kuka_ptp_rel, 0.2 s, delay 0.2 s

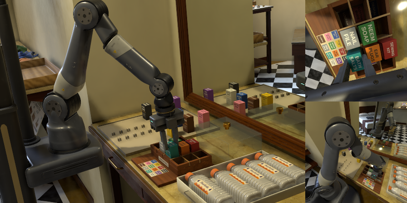R joints 47 33 100 3 44 45, 344 -293 95, 5 0 -100, 100 -7 5, 32. Torso joints 366. Base. Camera -308 -1479 700, 43 85 -31, 87 -48 -10

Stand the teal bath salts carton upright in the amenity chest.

PTP_REL {A1 -0.07, A2 0.51, A3 -0.01, A4 0.01, A5 -0.42, A6 -0.22}
GRIP(41.5)
